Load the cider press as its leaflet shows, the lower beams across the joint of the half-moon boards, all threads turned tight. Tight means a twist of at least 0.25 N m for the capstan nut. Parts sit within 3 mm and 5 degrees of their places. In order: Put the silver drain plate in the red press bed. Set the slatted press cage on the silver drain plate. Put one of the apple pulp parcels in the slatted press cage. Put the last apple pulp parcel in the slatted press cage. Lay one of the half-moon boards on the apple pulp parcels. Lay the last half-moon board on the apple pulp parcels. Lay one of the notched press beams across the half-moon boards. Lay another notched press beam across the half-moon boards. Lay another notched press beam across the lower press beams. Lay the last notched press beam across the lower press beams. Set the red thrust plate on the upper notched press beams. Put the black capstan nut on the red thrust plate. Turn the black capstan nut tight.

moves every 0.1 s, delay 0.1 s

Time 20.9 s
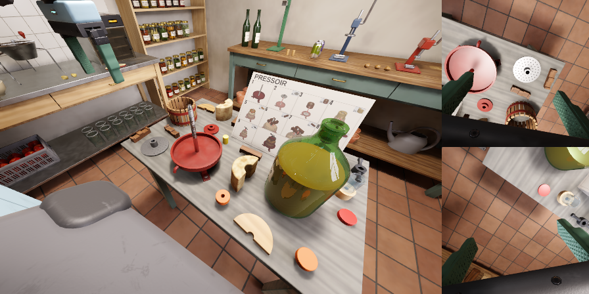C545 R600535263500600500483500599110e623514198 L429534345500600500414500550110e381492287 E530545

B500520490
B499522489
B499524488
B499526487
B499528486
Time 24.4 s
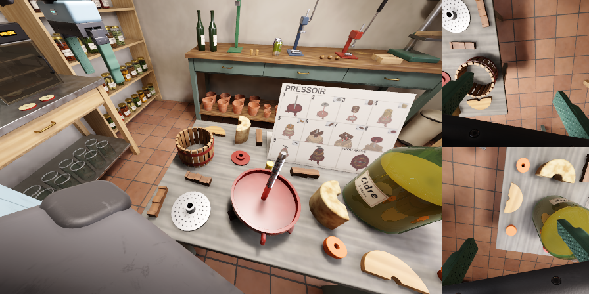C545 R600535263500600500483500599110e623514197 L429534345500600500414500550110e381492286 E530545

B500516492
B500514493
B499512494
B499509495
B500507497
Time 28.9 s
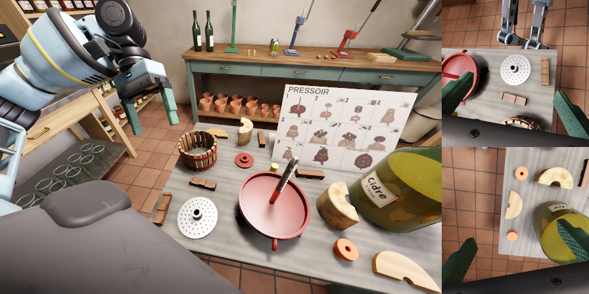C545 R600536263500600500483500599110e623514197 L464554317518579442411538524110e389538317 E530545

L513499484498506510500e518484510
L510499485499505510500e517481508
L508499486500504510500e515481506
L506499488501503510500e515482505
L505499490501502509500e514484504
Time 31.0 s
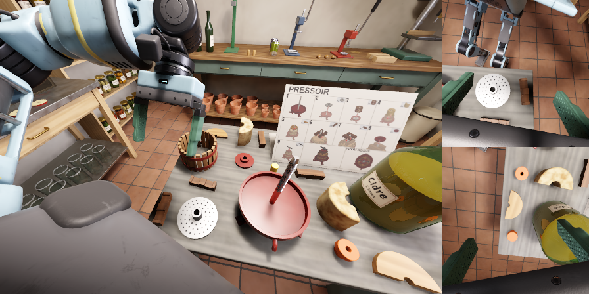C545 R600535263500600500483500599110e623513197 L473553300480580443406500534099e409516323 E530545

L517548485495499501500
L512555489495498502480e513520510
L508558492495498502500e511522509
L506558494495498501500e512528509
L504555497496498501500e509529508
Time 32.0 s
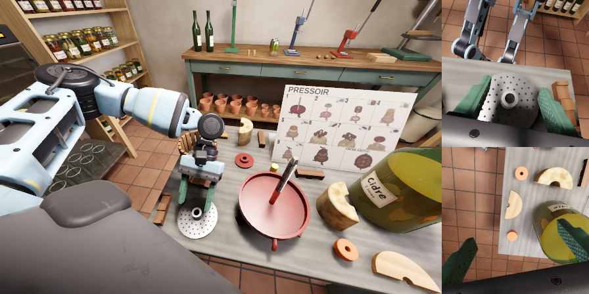C545 R600536264500600500483500599110e623514197 L481602293479569431405500530065e420538331 E530545

L500500501500500500500
hold
L500501500
L500507498
L500514497500500501500
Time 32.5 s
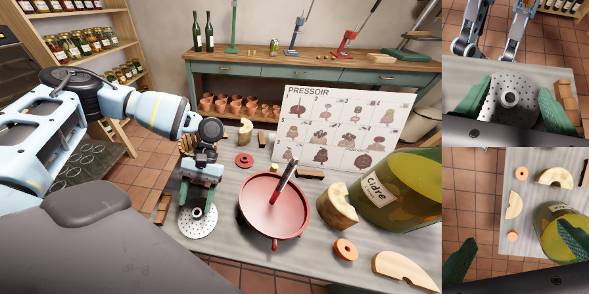C545 R600536263500600500483500599110e623514197 L481604293479569431405500530065e420539331 E530545

L499520497
L499524499
L500522500
L500517500
L500513500
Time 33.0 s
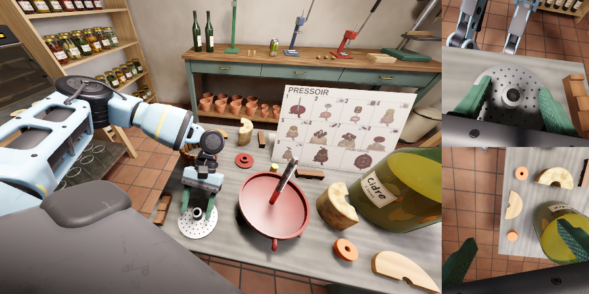C545 R600536263500600500483500599110e623514197 L481614292478569431405500530065e423544331 E530545

L500511500500500500460
L500507500500500500460
L500503500501500500460
L500501500501500500460
L500500500500500500468
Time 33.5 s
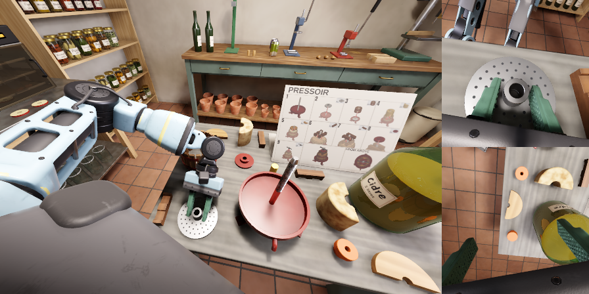C545 R600536264500600500483500599110e623514197 L481618292478569432405499530029e423546331 E530545

hold
hold
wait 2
L500490500e499491501
L500478500
L500464500
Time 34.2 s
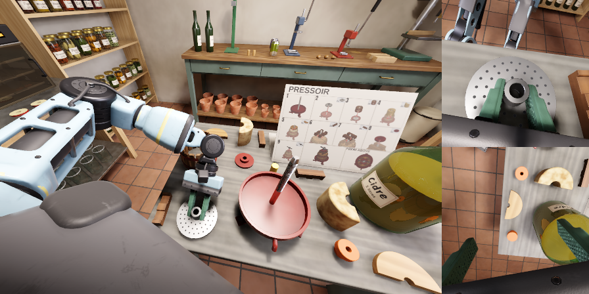C545 R599534263500600500483500599110e623513197 L481610291478569431405499530029e422541331 E530545

L500452500500499500500
L500445500500497500500e485474495
Re500498500 L502441500499494500500e485473493
L506441500499489500500e483474492
L510442499499485500500
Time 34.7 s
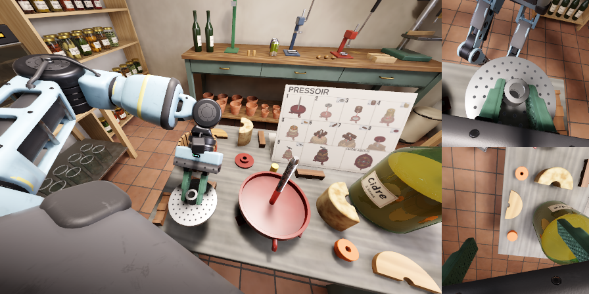C545 R600535263500600500483500599110e623513197 L482584292485570430402500520029e414529328 E530545

L518443501500483500500
L526446502500481500500
L535450503499480500500e505488499
L542456504499479499500e514496503
L548464506500479499500e521501506
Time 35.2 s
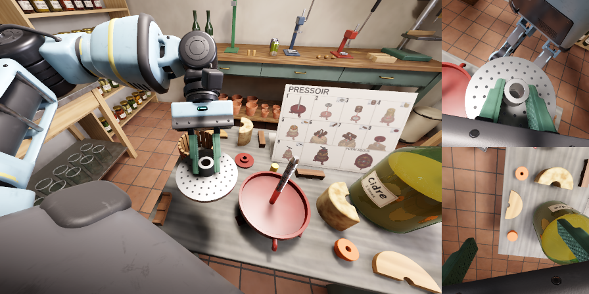C545 R600535263500600500483500599110e623513197 L498555293511570429401500484029e415521327 E530545

L553470507500479500500e527498506
L558477507500480500500e533497506
L560485507500481499500
L557495507500484499500
L550503507500487499500
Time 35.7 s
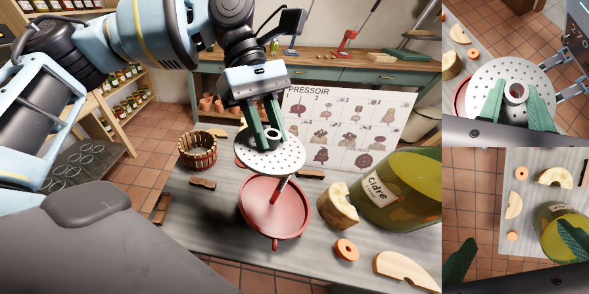C545 R600535263500600500483500599110e623513197 L528545296535570437413499451029e433519329 E530545

L534511505500491499500
L518515503500494500500
L506510502
L501504501
hold
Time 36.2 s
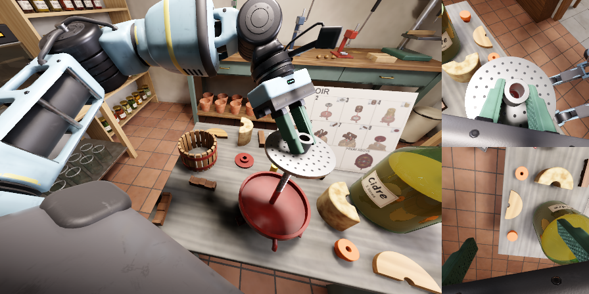C545 R600535263500600500483500599110e623513197 L538549298541569441418499442029e439520329 E530545

hold
hold
L500502499
L501504498
L502505498
L502504499
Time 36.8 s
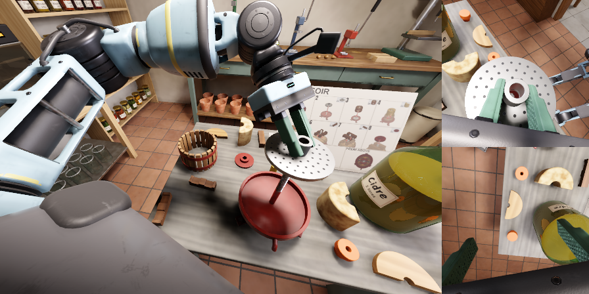C545 R600535263500600500483500599110e623513197 L539551297541569441418499443029e439521330 E530545

L501505499
L500505499
L500505500
L500505500
L500505500
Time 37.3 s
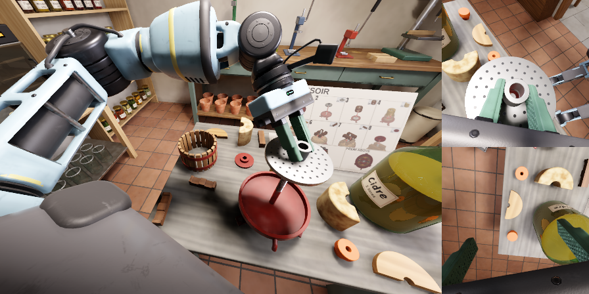C545 R600535263500600500483500599110e623513197 L539554297541569441418499443029e439522330 E530545

L500503500e499499500
L500501500500500499500e499496499
Le499497499
hold
hold
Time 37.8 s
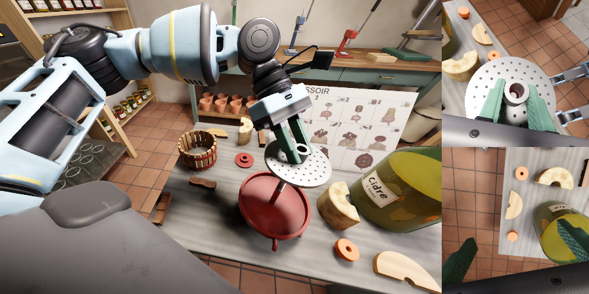C545 R600535263500600500483500599110e623513197 L539555297542569441418500443029e439521330 E530545

L500505501
L500513501
L499519501
L500522501
L500529500
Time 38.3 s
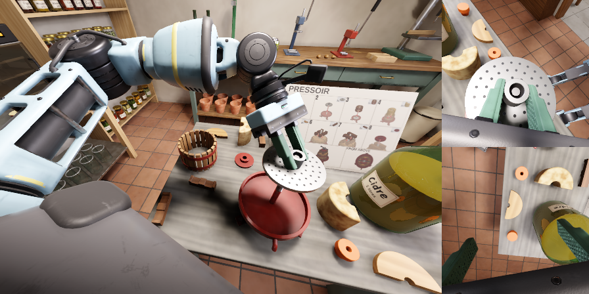C545 R600535263500600500483500599110e623513197 L539562297542569441418500443029e439525331 E530545

L500536500501500501500
L499540501
L500542501e502517502
L500543500
L500542500
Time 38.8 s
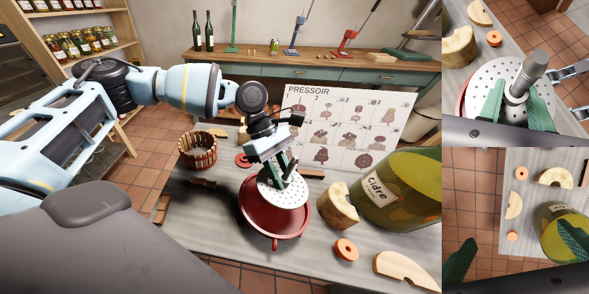C545 R600536263500600500483500599110e623514197 L539585297541570441418500443029e440536332 E530545

L500537501
L500528501
L499520500
L500513500
L500508501
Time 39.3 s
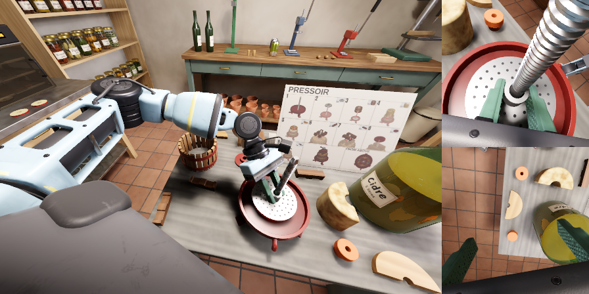C545 R600536263500600500483500599110e623514197 L539600297541570441418500443029e441544332 E530545

L500507500e501501500
L500508500e501501500
L500508500e501503500
L500505500e500503500
L500501500500500500522e500501500
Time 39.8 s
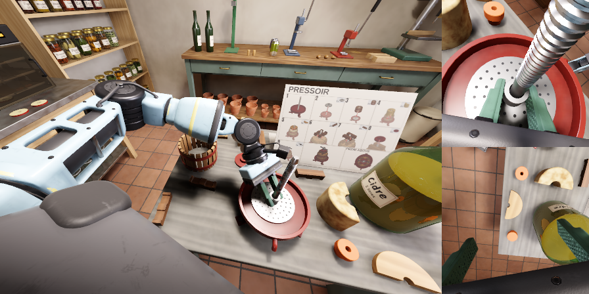C545 R600535263500600500483500599110e623513197 L539603297541570441418500443029e442546332 E530545

Le499500500
hold
hold
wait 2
L497493505
L493484510
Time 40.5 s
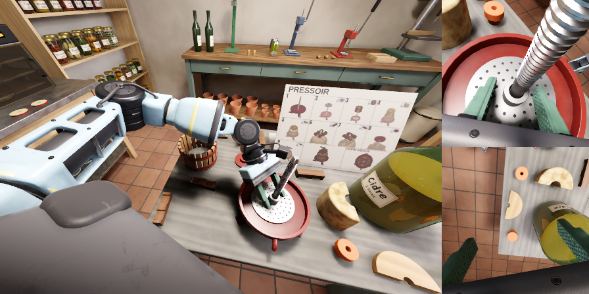C545 R600535263500600500483500599110e623513197 L539603297541570441418500443051e441545332 E530545

L488473516503504501500
L482466520506510504497e497476500
L475465527511517506500e502470499
L467469532515523507495e503468498
L463475536518527507500
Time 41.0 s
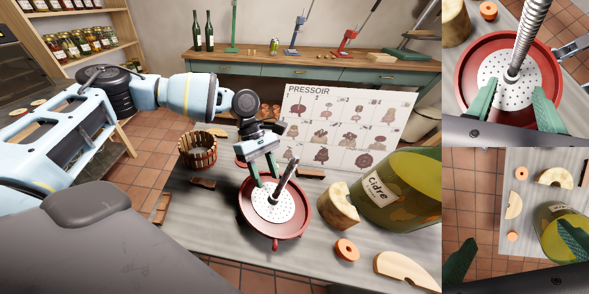C545 R600535263500600500483500599110e622513197 L529587309526579445409501459045e438532332 E530545

L461483537520528506496
L460489538521528504500
L460493540521528502500e485485497
L459497541521528500500e476487496
L460500542520528498500e470494496
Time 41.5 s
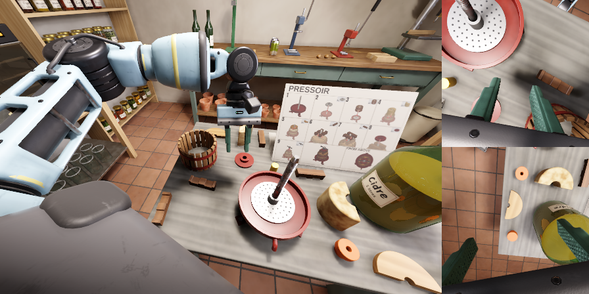C545 R600536263500600500483500599110e623513197 L506580332498597477401502515041e431523330 E530545

L462505539517524497500e467502496
L468508534514519496500e467503495
L479513522509513497500
L490515511505508498500
L497510504
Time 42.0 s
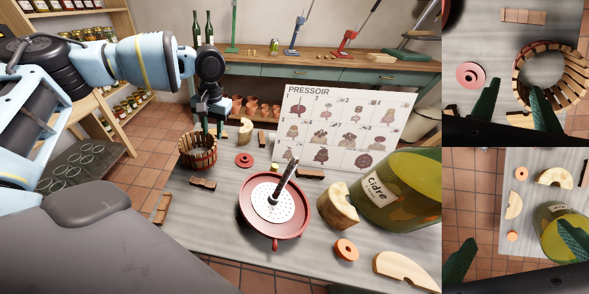C545 R600535263500600500483500599110e623514197 L492584347500600498411501545041e417526329 E530545

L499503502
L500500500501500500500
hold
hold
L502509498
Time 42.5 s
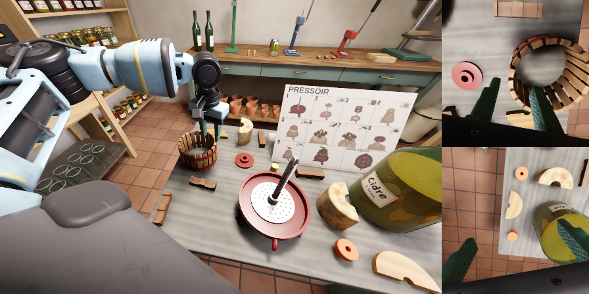C545 R600536263500600500483500599110e623514197 L492586348501600500412501547041e416526328 E530545

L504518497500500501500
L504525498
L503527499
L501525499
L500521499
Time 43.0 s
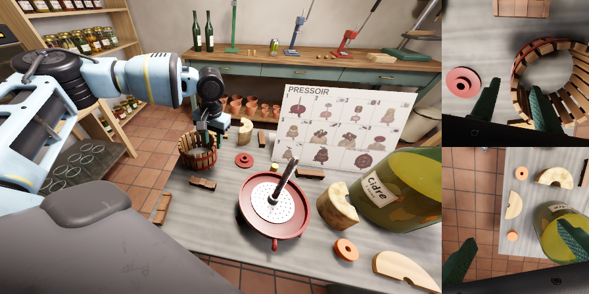C545 R600536263500600500483500599110e623513197 L493597347500600500412500547041e419531330 E530545

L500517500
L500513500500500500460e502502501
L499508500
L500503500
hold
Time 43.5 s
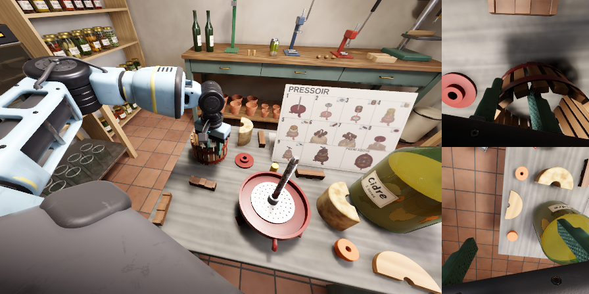C545 R600535263500600500483500599110e623513197 L493603347500600501412500547024e419533330 E530545

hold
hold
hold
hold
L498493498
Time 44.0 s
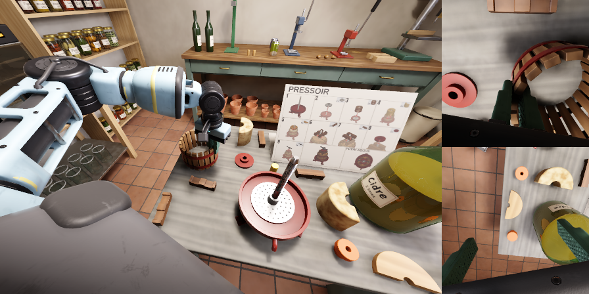C545 R600535263500600500483500599110e623513197 L493603347500600500412499548011e419533330 E530545

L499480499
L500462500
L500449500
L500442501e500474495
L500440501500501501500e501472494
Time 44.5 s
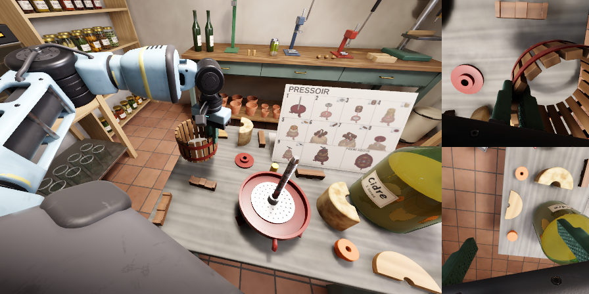C545 R600535263500600500483500599110e623513197 L493583347500600500412500547011e418525328 E530545

L500438500500502501500e504474494
L500438499500504501500e506476494
L502439497501507500500e509476494
L506441493501509500500e512476494
L514447483500511500500e518476494
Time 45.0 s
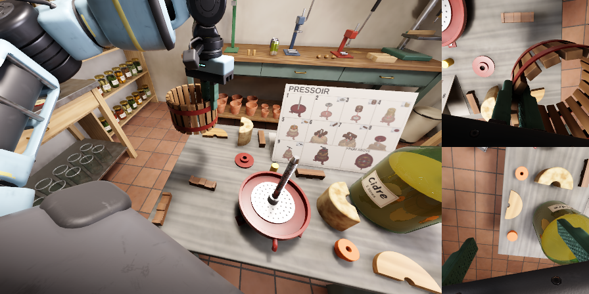C545 R600535263500600500483500599110e623513197 L495547344501600499418501557011e421512325 E530545

L522454472500513501500e523476493
L528463464501514501500e527478493
L532471459501515500500e528479492
L534479455500516500500e531482492
L535484454500516500500e534485492
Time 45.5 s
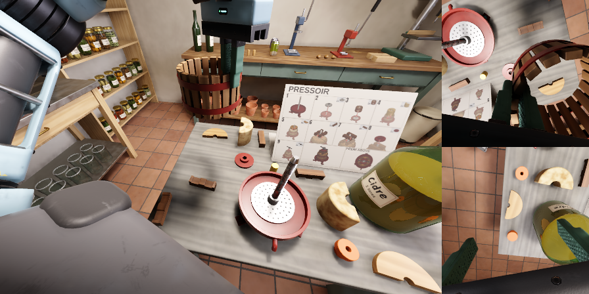C545 R600535263500600500483500599110e623513197 L509531325500600499435501576011e436500321 E530545

L536489453501515500500e535487491
L536493453501515500500e537489489
L536499452500516501500e539492488
L536503453500516500500e539494487
L536510454501514500500e539496486
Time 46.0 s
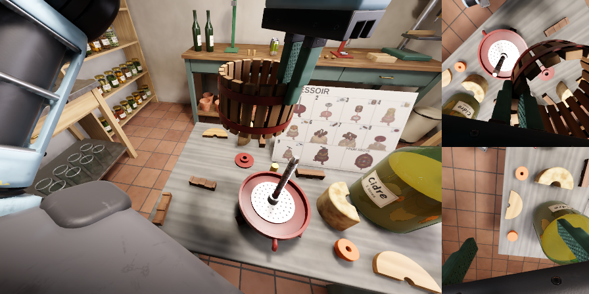C545 R600535263500600500483500599110e623513197 L529529299500600499460501592011e456495315 E530545

L534517456501513500500e538501487
L527531465500513500500e531508493
L518544476500512500500e522516501
L509553489501509500500e513522508
L502557497501507500500e506525512
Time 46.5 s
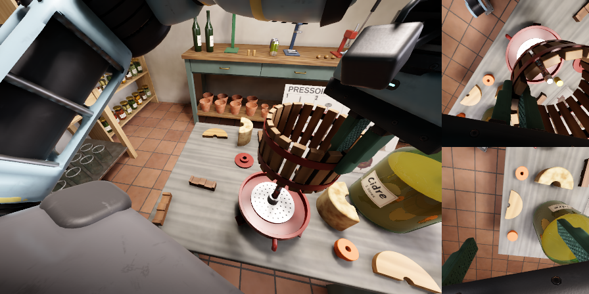C545 R600535263500600500483500599110e623513197 L542549282500600499482501598011e471502314 E530545

L500555500e503524512
L499549501e504521509
L499536501e503515506
L500523500e503510503
L500510500e502505501
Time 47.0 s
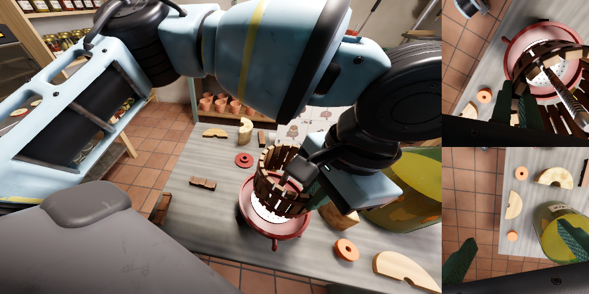C545 R600535263500600500483500599110e623513197 L542572282500600498485502599011e473512318 E530545

L499503500e500500500
Le500497499
hold
L500500500
L498506500502502500500
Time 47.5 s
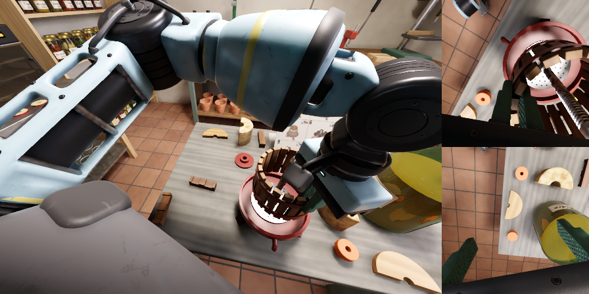C545 R600536263500600500483500599110e623513197 L541574282500600498485502599011e473513318 E530545

L496513500503504501500
L494520501502505501500
L493524500502506501500
L495521500
L498514500e503505500
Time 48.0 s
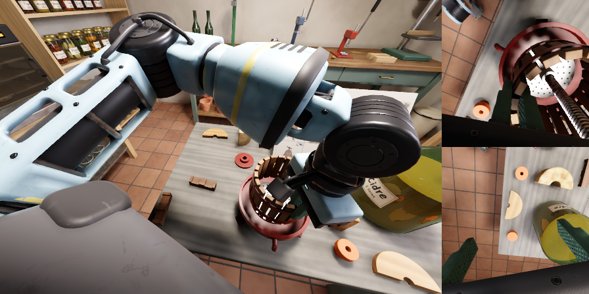C545 R600535263500600500483500599110e623513197 L539585282499600501493499600011e473518320 E530545

L500509500e500500500
L500507500
L499506500
L500506500
L500503500
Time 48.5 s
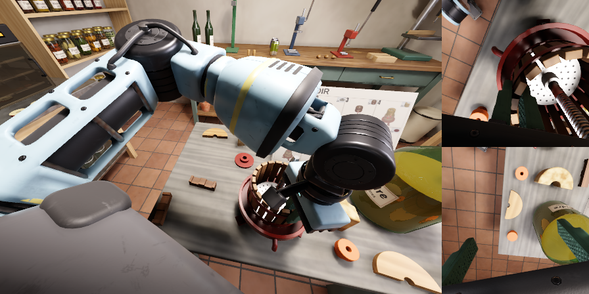C545 R600535263500600500483500599110e623513197 L538589282499600501493499600011e474520320 E530545

L500501500501500500522
hold
hold
hold
hold
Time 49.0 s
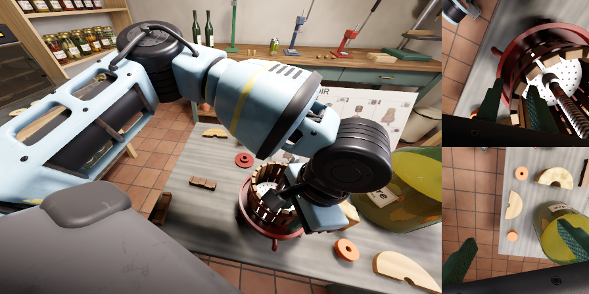C545 R600535263500600500483500599110e623513197 L538589282499600501493498600033e474519320 E530545

hold
L500491500
L500479500
L500465500
L503458502500501500500e496479494
L519466513500506501500e506488492
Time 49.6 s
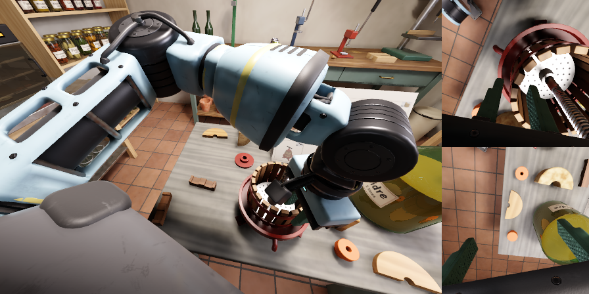C545 R600535263500600500483500599110e623513197 L539578282499600502493498600033e472513319 E530545

L534481525499512502505e519501490
L536492538499518502500e520510493
L527496548500523502514e515511496
L512498555501526502500e506510501
L500500559501528502509e496510506
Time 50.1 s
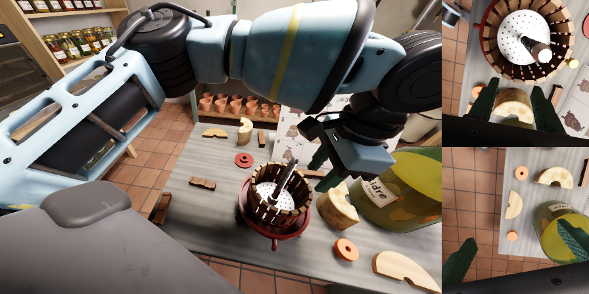C545 R600535263500600500483500599110e623513197 L553570300496600501524500597047e480517316 E530545

L491501560501529502500e490508509
L485503558502531502510
L480504557503532502500
L478505556503532502510
L477506555503532502500
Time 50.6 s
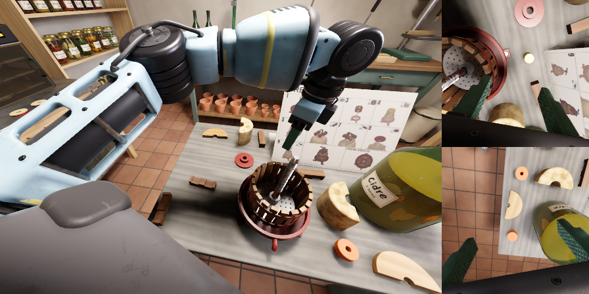C545 R600535263500600500483500599110e623513197 L547571332495600507573499568072e472522322 E530545

L475507554503532502503e481504510
L474508553503531502500
L474510552503530501500
L475514552503529500500
L477517550502527500500
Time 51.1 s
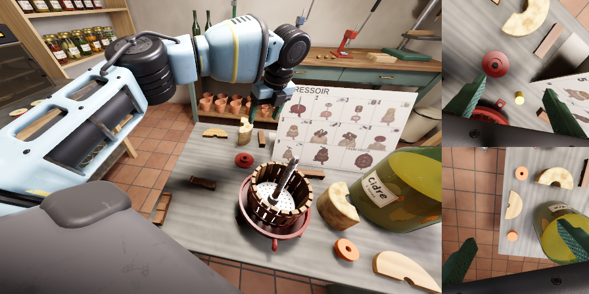C545 R600535263500600500483500599110e623513197 L532576365499599514599499511079e461526327 E530545

L484522544502522500500
L493526537502518500500
L499525523502513500500
L502520509502507500500e503507500
L502511502501503500500
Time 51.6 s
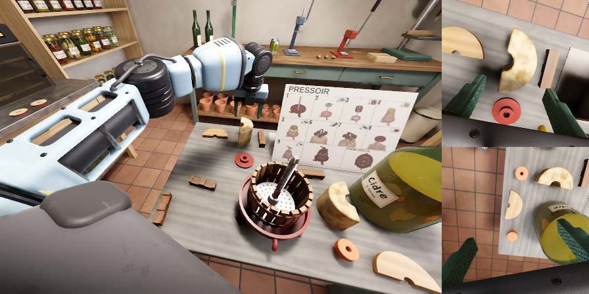C545 R600535263500600500483500599110e623513197 L528588381503599516598500482079e462534328 E530545

L501503500
L501501500
hold
L501501499
L501508497
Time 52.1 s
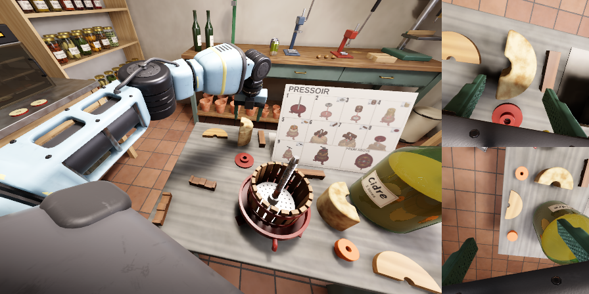C545 R600535263500600500483500599110e623513197 L528590381503599517598500481079e463534328 E530545

L502517496
L501522497
L501522499
L500518500
L500513500
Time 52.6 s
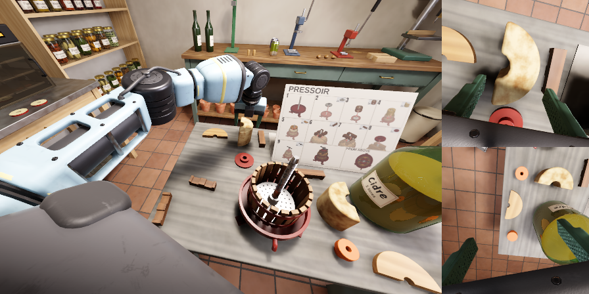C545 R600535263500600500483500599110e623513197 L529599380503599517598500481079e462540329 E530545

L500507500
hold
hold
L500500500500500500460
L500500500500500500460
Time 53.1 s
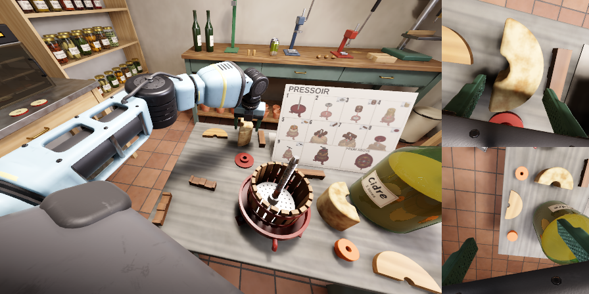C545 R600535263500600500483500599110e623513197 L529602380503599517598500481078e462541329 E530545

L500500500500500500460
L500500500500500500460
L500500500500500500490
L501500500500500500490
L501500500500500500490
hold
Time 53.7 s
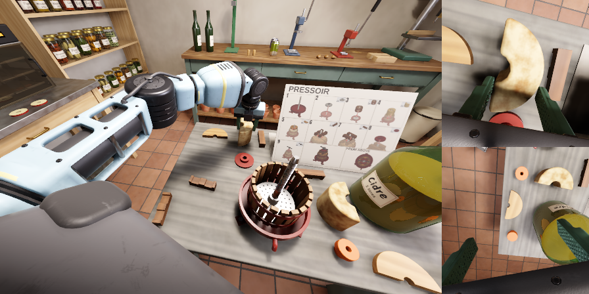C545 R600535263500600500483500599110e623513197 L529602380503599517598500481058e462541329 E530545

L500500500
hold
hold
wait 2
L500489500
L500476499500499500500
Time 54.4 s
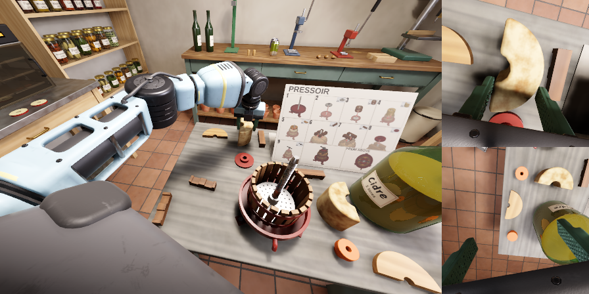C545 R600535263500600500483500599110e623513197 L529602380503599517598500481058e462540329 E530545

L501459498501492500500
L502448494501485500500e504472496
L505443485501478500500e505468494
L507445475501473500500e506467492
L510451465500470500500
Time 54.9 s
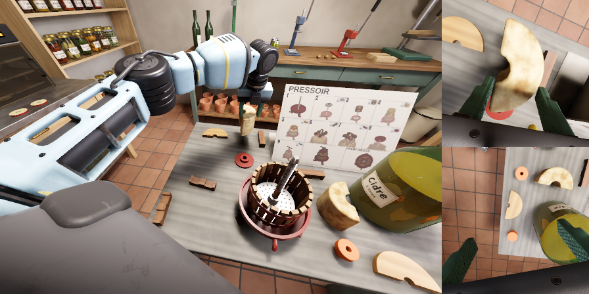C545 R600536263500600500483500599110e623513197 L531575373498598518599500513058e464526326 E530545

L513458457500467500500
L515465451501466500500
L516472446501465500500e513480488
L517479443500465500500e515483487
L518485441500466500500e517487487
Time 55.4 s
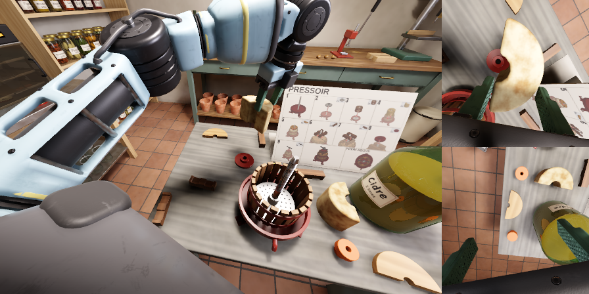C545 R600535263500600500483500599110e623513197 L537558350489598514576499565058e471515320 E530545

L518490440500468500500e518489487
L518494440500469501500e518492486
L516501443500473501500e517496488
L514506449500479500500e514497490
L509511464500486500500
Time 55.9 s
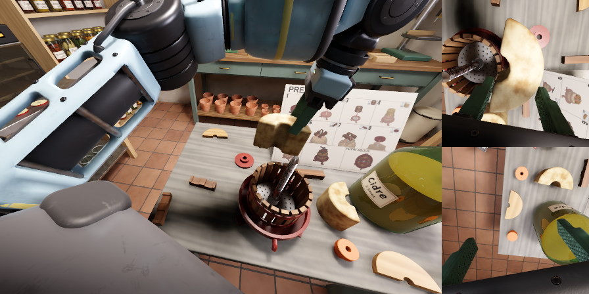C545 R600535263500600500483500599110e623514197 L546556318483598506529499596058e479511314 E530545

L504512478500491501500
L501509490
L500503497499499500500
hold
hold
